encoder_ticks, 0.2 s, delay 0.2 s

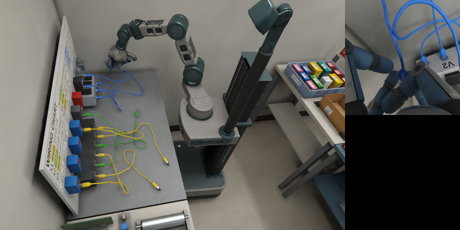R joints 79 -60 19 96 -2 46 -40, 548 -307 980, 31 -8 -95, 88 39 25, 34, tips 0 -31 128, -24 0 98, 0 21 155, -20 0 154. Torso joints 570. Base. Camera 414 835 1916, -15 -62 -77, -99 12 10
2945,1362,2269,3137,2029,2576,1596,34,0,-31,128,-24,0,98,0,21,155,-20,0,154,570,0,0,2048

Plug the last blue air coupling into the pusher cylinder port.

2925,1418,2316,3042,1914,2580,1465,19,0,-31,128,-23,0,98,0,10,149,-9,0,149,570,0,0,2048
